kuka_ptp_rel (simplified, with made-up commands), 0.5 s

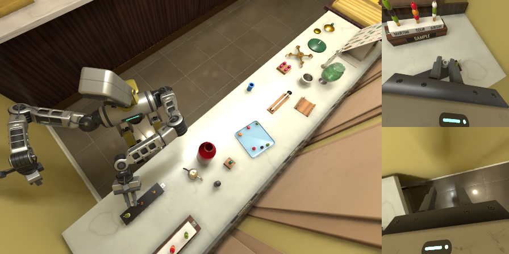R joints 58 122 -36 121 -86 98 78, 236 -529 970, 13 -39 -91, -95 -31 0, 45. L joints 119 -2 -96 80 -110 71 77, 535 -127 1012, 77 -18 -62, -23 -97 0, 19. Torso joints 242. Base. Camera 618 96 1905, -33 18 -92, 41 91 4

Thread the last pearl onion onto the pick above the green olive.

L: PTP_REL {A1 -3.68, A2 -11.20, A3 -1.56, A4 -11.76, A5 -1.99, A6 -1.54, A7 0.42}
L: GRIP(12.9)
